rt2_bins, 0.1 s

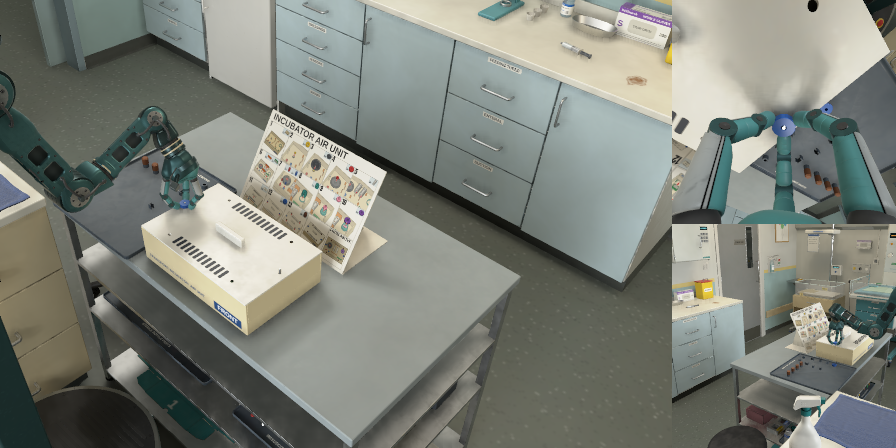R 477 -75 130, 1 0 -100, -20 98 0, 24, tips 0 -21 153, 18 11 152, -17 10 152. Base. Camera -417 -1290 1308, 60 47 -65, 64 -76 4

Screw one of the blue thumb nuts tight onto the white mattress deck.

0 128 128 128 128 128 128 211 128 127 128 129 129 128 127 129 128 128 128 128
